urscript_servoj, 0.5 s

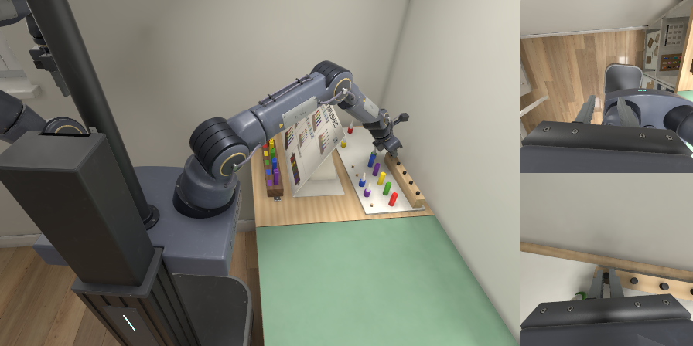R joints 47 63 -13 51 -29 18 38, 471 -772 72, 25 -53 -81, -91 -41 0, 10. L joints -17 -21 1 121 -18 87 20, 236 234 422, 0 0 -100, 0 -100 0, 40. Torso joints 589. Base. Camera -495 -352 806, 74 8 -67, 9 -100 -2
servoj([0.8285, 1.0926, -0.2244, 0.8909, -0.5025, 0.3069, 0.6691]) # right
rq_move(232) # right
servoj([-0.2906, -0.3716, 0.0220, 2.1131, -0.3205, 1.5153, 0.3478]) # left
rq_move(161) # left
set_torso([0.589])
set_base([0.000, 0.000, 0.0000])

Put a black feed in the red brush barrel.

servoj([0.8139, 1.0060, -0.2121, 0.9399, -0.4958, 0.3464, 0.6440]) # right
rq_move(255) # right
set_base([0.000, 0.000, -0.0001])
